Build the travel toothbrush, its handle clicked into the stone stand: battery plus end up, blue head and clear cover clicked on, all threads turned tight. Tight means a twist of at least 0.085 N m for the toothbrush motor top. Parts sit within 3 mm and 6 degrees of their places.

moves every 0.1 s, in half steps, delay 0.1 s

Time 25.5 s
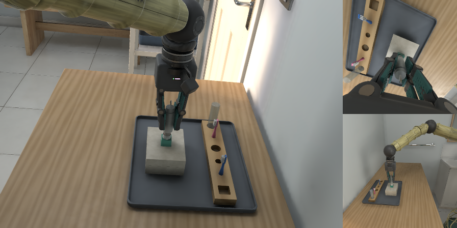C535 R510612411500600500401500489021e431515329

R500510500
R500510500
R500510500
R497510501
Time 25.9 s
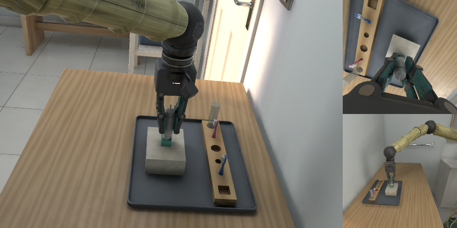C535 R510614411500600500401500489021e432516329

R499512502
R499514502
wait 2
R498512499
R497508501
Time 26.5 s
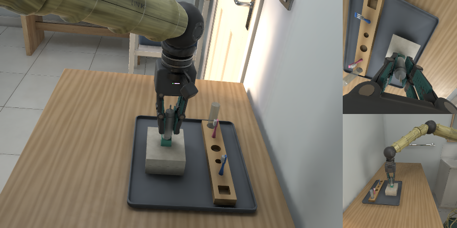C535 R510614411500600499401500489021e432516330

R497504501
R497502501
hold
hold
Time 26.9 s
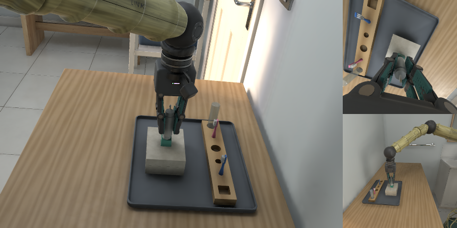C535 R510614411500600500401500489021e432515330

hold
hold
R498498499
hold
R501500498
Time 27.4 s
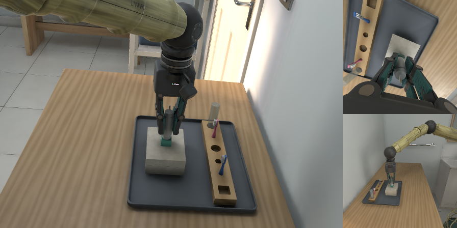C535 R509614411500600500401500489021e432515329

hold
hold
R500504500500500500500
R500508500
